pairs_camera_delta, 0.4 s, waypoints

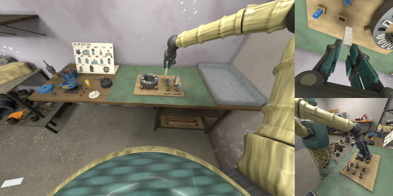R 168 -282 842, -1 30 96, -100 1 -1, 21. Base. Camera 619, 0 -68 -74

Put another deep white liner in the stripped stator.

position x=-73 y=+6 z=-20 rotation rx=+0.0 ry=-8.1 rz=-9.2 grip=-4 | base forward=+0 left=+0 turn_left=+0.0
